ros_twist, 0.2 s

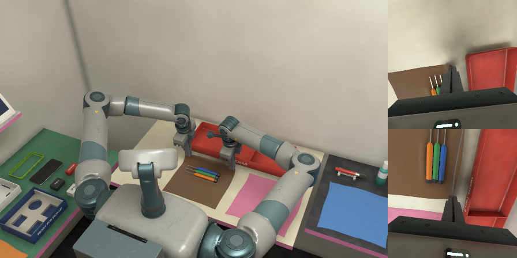R 646 -5 46, 15 0 -99, 99 0 15, 2. L 647 208 46, 15 0 -99, 99 0 15, 3. Base. Camera -528 -451 1329, 67 36 -65, 44 -90 -4

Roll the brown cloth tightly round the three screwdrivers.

right_twist: {linear: {x: -0.127, y: 0.004, z: 0.037}, angular: {x: 0.01, y: -0.73, z: 0.00}}
right_gripper: {position: 0.000}
left_twist: {linear: {x: -0.126, y: 0.005, z: 0.037}, angular: {x: 0.00, y: -0.69, z: 0.00}}
left_gripper: {position: 0.005}
cmd_vel: {linear: {x: 0.000, y: 0.000}, angular: {z: 0.00}}
